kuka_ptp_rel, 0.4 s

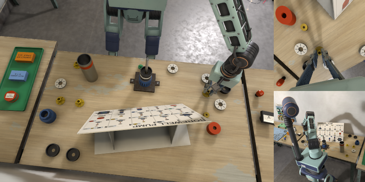R joints -31 57 20 83 -25 44 82, 436 399 37, 0 -1 -100, -35 -94 1, 17. Torso joints 366. Base. Camera 799 93 784, -40 -3 -92, -10 99 1

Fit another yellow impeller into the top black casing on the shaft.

PTP_REL {A1 5.22, A2 -9.83, A3 2.37, A4 8.69, A5 1.14, A6 1.12, A7 -5.77}
GRIP(12.7)
